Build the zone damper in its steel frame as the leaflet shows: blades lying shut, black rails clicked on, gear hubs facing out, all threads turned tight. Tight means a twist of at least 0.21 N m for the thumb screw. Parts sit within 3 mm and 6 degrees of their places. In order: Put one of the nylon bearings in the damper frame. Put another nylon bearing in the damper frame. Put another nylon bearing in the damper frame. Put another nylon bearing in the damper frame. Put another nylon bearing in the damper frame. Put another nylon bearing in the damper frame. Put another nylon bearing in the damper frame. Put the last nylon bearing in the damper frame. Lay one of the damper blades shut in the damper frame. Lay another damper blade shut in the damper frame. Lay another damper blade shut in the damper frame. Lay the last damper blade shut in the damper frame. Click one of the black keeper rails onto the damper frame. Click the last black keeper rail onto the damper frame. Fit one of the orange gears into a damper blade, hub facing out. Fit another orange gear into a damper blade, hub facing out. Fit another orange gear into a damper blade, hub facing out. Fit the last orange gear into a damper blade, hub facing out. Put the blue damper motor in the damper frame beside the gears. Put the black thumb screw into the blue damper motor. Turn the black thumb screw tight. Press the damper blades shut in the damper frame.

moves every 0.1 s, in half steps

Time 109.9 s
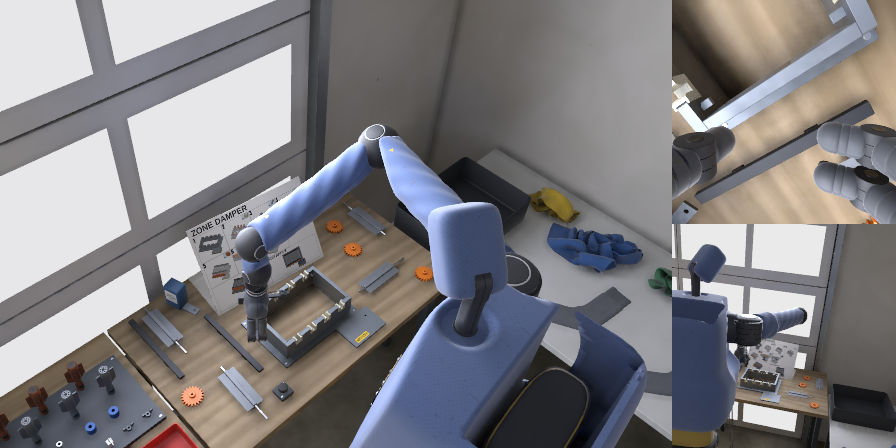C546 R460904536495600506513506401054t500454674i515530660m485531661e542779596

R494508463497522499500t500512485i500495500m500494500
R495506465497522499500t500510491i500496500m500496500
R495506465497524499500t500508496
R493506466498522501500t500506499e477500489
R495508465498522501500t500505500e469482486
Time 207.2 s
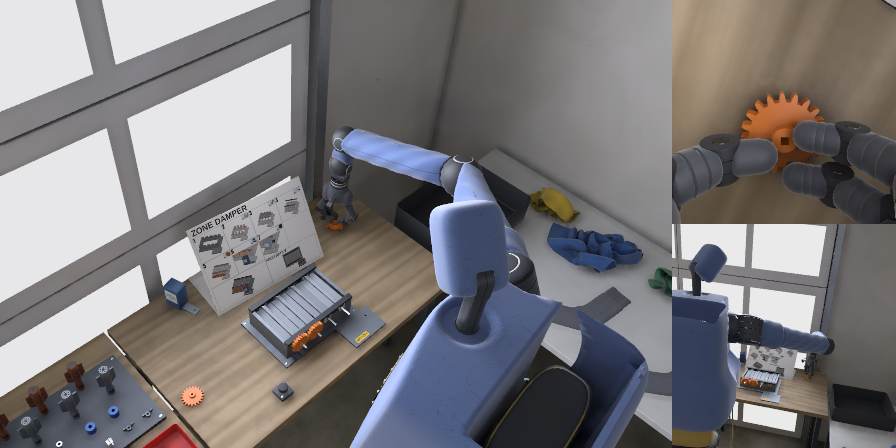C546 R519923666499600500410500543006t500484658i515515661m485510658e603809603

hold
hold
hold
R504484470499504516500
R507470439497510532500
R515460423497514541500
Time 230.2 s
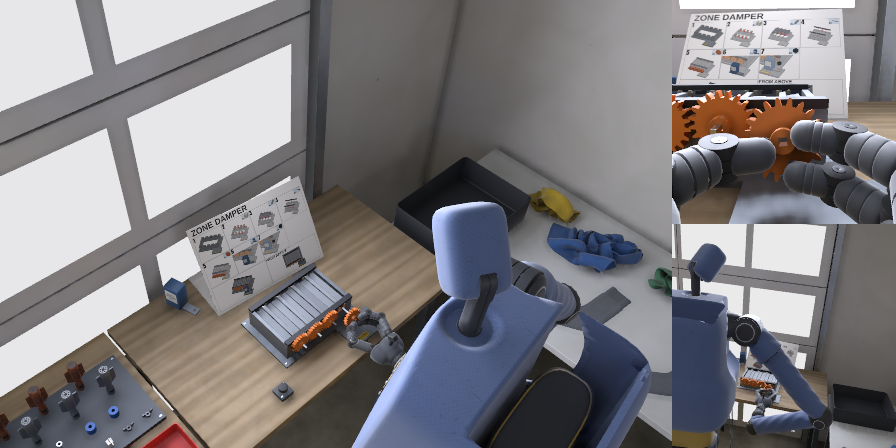C546 R534916554430494571570508571007t500483659i515514661m485511660e674866538

R494492505495494498500e518480509
R493494508e517484503
R493498508e513494494
R488500508499500503500e508502488
R485500511495500504500e505506487
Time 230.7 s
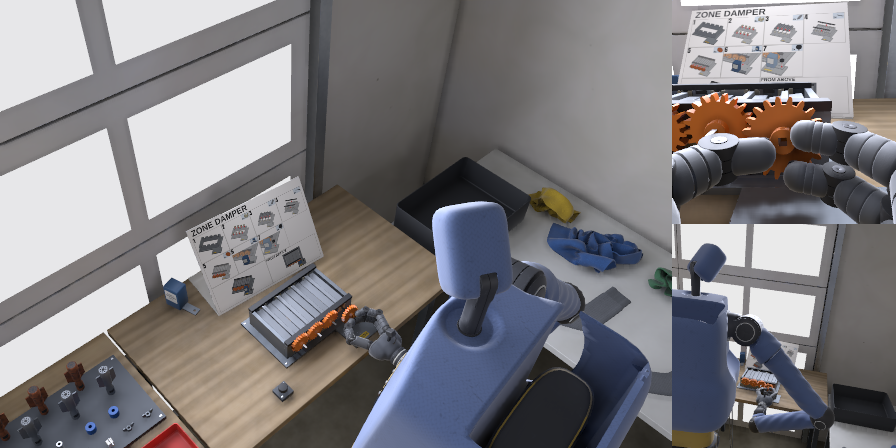C546 R532916556428496569569510572007t500483659i515514661m485511660e677865537

R484500512494500505500e504508485
R484500514495502504500e504510485
R487498510497502503500e501508484
R488498508e504506485
R491498504498500501500e509504485
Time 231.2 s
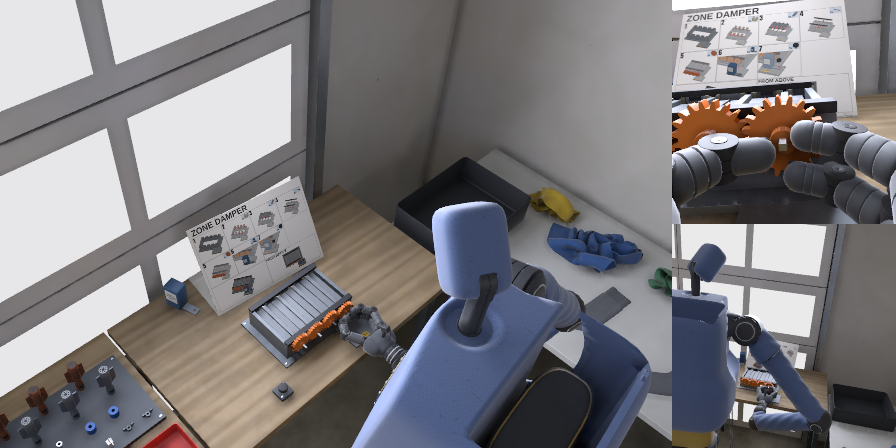C546 R527916560429496570569515571007t500483659i515514661m485511660e677868532

R495498503498500501500e509504485
R496498500e505500491
R496496502498500501500
R497498499
hold
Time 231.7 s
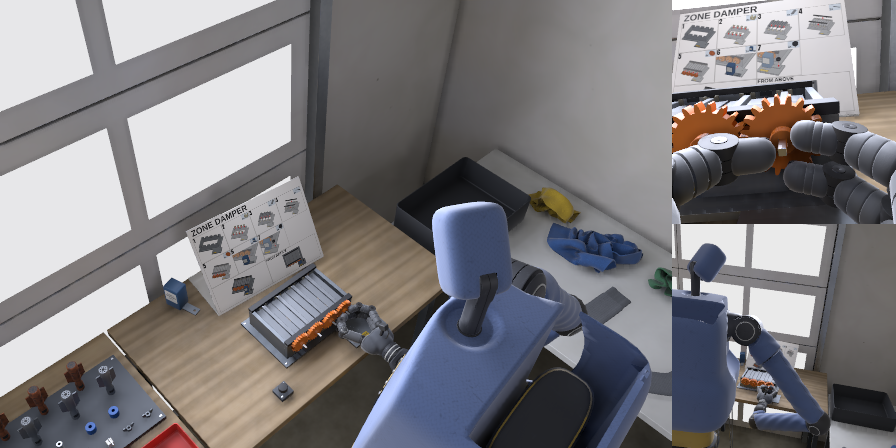C546 R526916561429496570569517571007t500483659i515514661m485511660e678869530

Ri500498499
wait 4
Rt500501499i500499499
Rt500499500i500499500
Rt500498500i500502500m500502500
Rt500497500i500503500m500503500
Rt500496500i500505500m500506500
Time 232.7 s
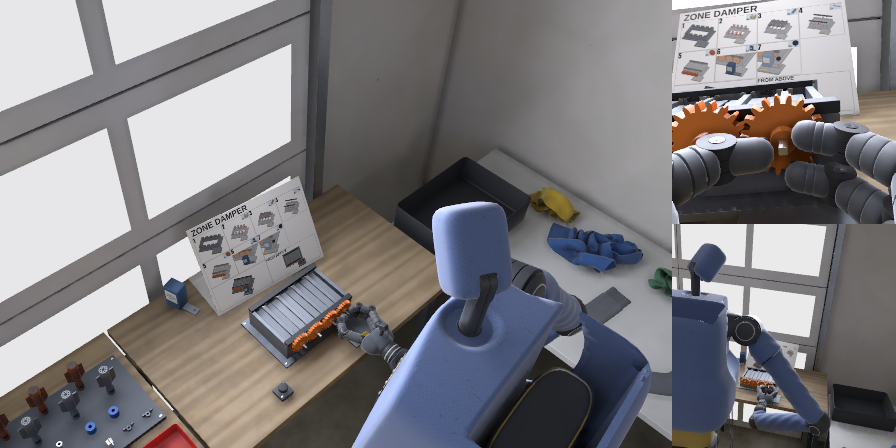C546 R526916561429497570569517571010t500481659i515515661m485512660e678869530

Rt500498500i500505500m500506501
Rm500505501
Rm500503500
hold
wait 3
R502496495
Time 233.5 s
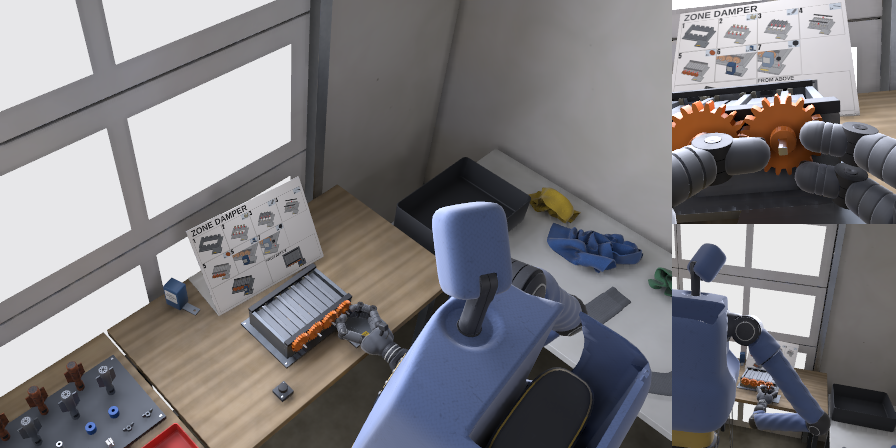C546 R526916561429497570569517571018t500479659i515520661m485519660e678869530

R507496490
R516496482e516498486
R526496470t500500499i500499499e530498464
R532488463e537492461
R532478465
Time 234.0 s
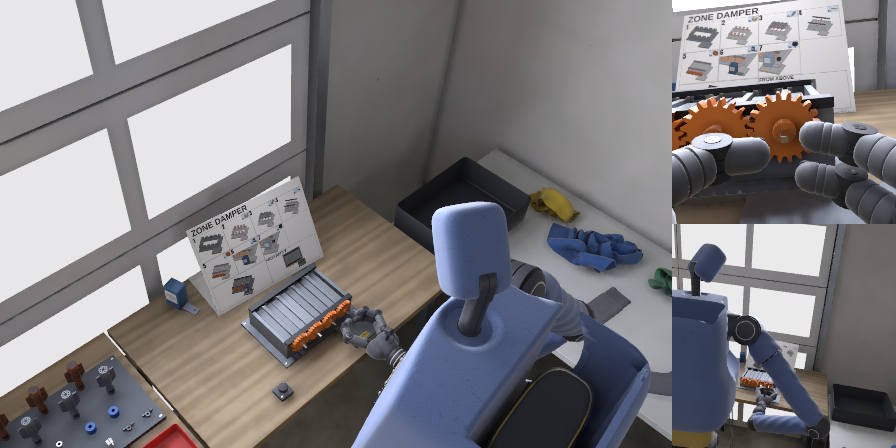C546 R531915556429497570569517571018t500479659i515519660m485519660e683868524

R527472472
R518470481t500501500
R509478487
hold
hold
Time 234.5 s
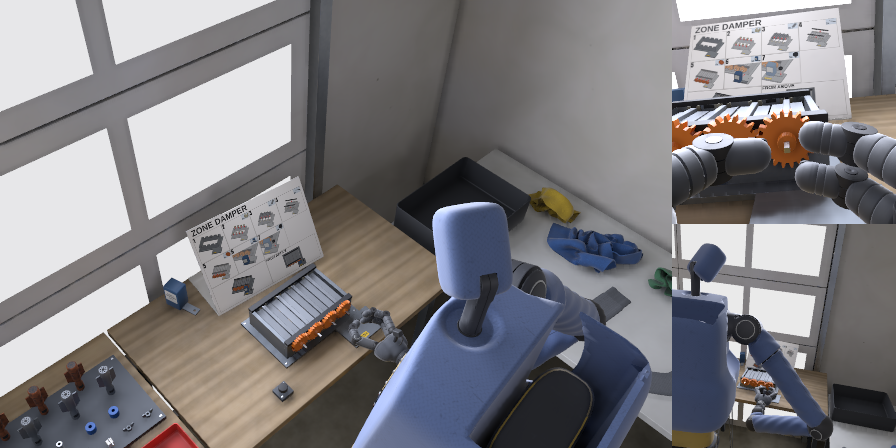C546 R536910551429497570569517571017t500480658i515519660m485519660e687865524

R499498498
hold
Rt500497503i500503503m500503503
Rt500483513i500517513m500518513
Rt500459520i500543520m500543520
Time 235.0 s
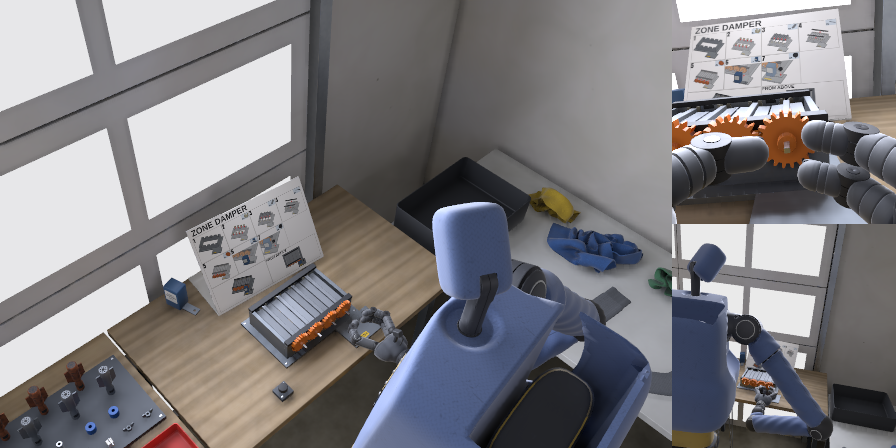C546 R536910551429496570569517571027t500475664i515524665m485524665e687865523

Rt500442515i500557515m500557515
Rt500449505i500551504m500550504
Rt500470498
Rt500487497i500513497m500513497
hold
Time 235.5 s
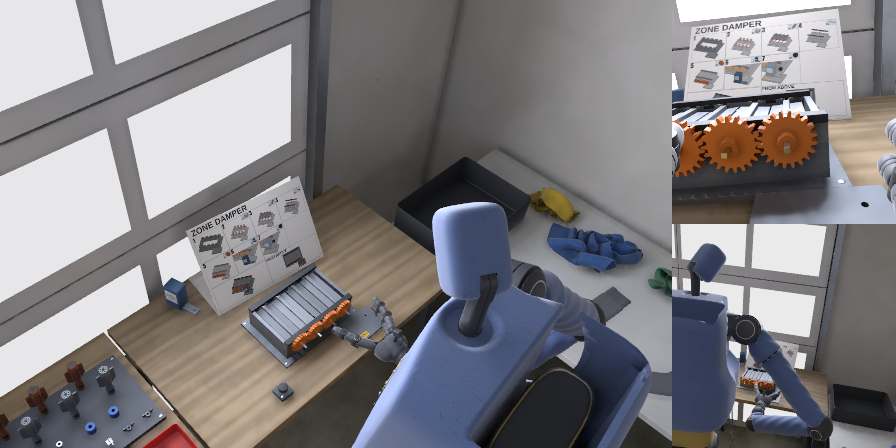C546 R535910551429496570569517571152t500410678i515589679m485588679e687865523

Rt500497499
R494480501502496495500t500507500i500492500m500492500
R482452504503488483500t500512500i500489500m500488500
R471428504505482473500i500489499m500489499
R468420506506480471500t500508499i500490499m500490499
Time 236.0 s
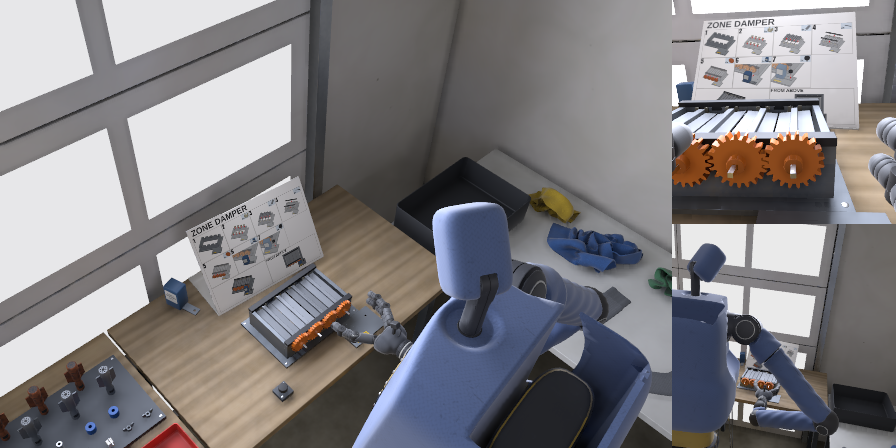C546 R532902552424503565565508575137t500419677i515579679m485578678e689857532

R468418506509476472500t500507500i500489500m500489500e509406601
R468420506508474474500t500506499i500488500m500487500e505396606
R468418506509474476500t500506499i500488500m500487500e501388603
R466414507511472475500t500507500i500489500m500488500
R461420507511472477500t500508500i500488500m500488500
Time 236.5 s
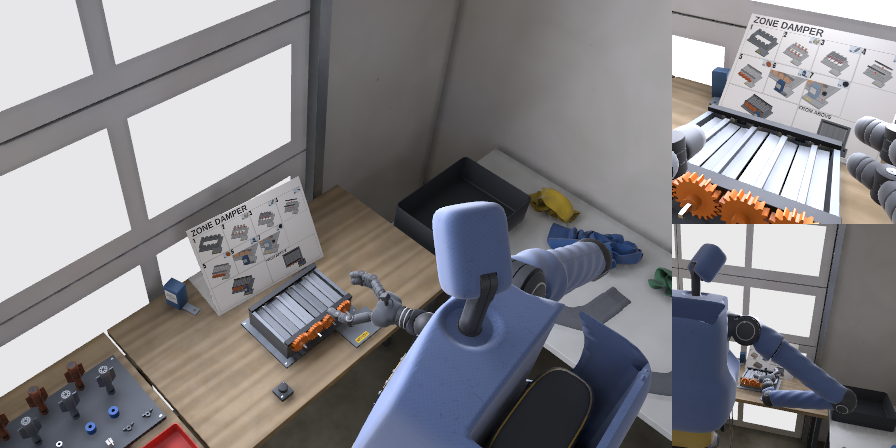C546 R524882554414517548547488587108t500430677i515561678m485560678e690833556

R455428508512472479500t500509500i500490500m500495500
R439444511512470479500t500509500i500495500m500495500
R421462515514468478500t500510500i500497500
R411482517515468480500t500510500
R407492519514470483500t500499500i500496500m500497500
